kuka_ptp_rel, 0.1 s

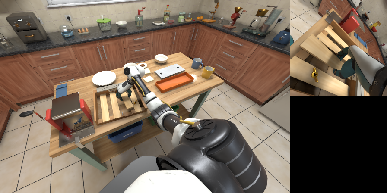R joints 34 21 77 53 -94 -68, 546 -297 62, 9 -3 -100, 36 93 0, 39, tips 13 20 124, 24 73 125, 6 74 125, -10 43 56, -22 42 51. Torso joints 454. Base. Head -41 48. Camera 52 -56 656, 51 -44 -74, -66 -75 0

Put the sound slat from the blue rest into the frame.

PTP_REL {A1 -1.47, A2 -0.20, A3 1.06, A4 -0.58, A5 2.20, A6 -1.32}
GRIP(24.0)
